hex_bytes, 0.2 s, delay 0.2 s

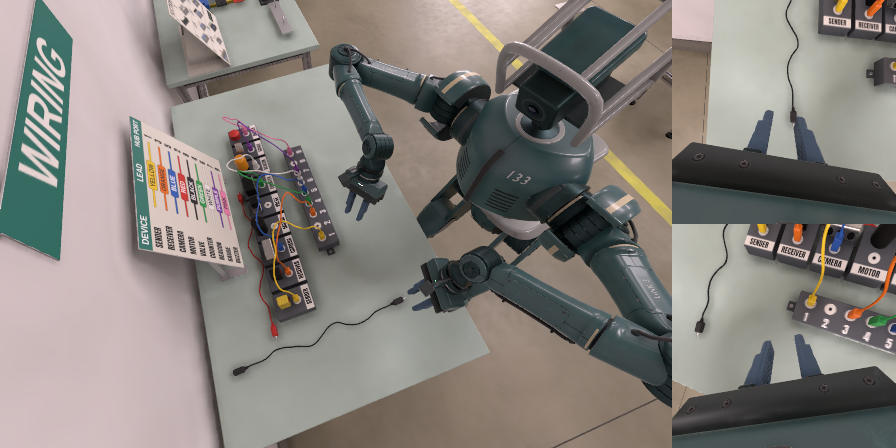R 16 791 459, -28 89 -35, -78 0 63, 30. L 158 787 209, -45 89 -8, -18 0 98, 30. Base. Camera 1740, -4 88 47, 100 5 0

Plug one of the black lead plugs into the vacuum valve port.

800800800800800800BA4800800800800800800BA48768758FF
